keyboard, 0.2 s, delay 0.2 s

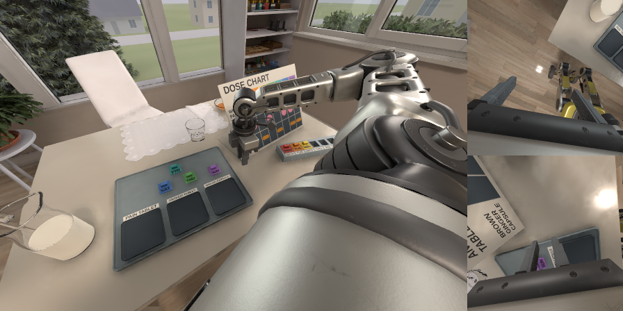R 32 403 378, 1 100 0, 38 -1 -93, 26. L -360 126 -210, 0 100 0, 67 0 74, 110. Base. Head -48 46. Camera 1234, 0 72 70, 100 0 0

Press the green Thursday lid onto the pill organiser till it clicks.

R> a46 s6 q1
